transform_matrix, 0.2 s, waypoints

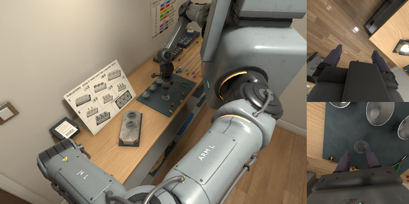R 226 -364 75, 0 0 -100, 4 -100 0, 47. L 480 374 269, 0 0 -100, 0 -100 0, 94. Base. Camera 249 529 951, 5 -67 -74, -100 -7 0
right matrix: 0.999 0.037 -0.003 0.226 0.037 -0.999 0.000 -0.364 -0.003 0.000 -1.000 0.075; gripper: 0.047
left matrix: 1.000 0.000 0.000 0.480 0.000 -1.000 -0.001 0.374 0.000 0.001 -1.000 0.269; gripper: 0.094
base: 0.000 0.000 0.000

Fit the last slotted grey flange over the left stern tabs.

right matrix: 0.999 0.037 -0.001 0.218 0.037 -0.999 0.000 -0.375 -0.001 0.000 -1.000 0.063
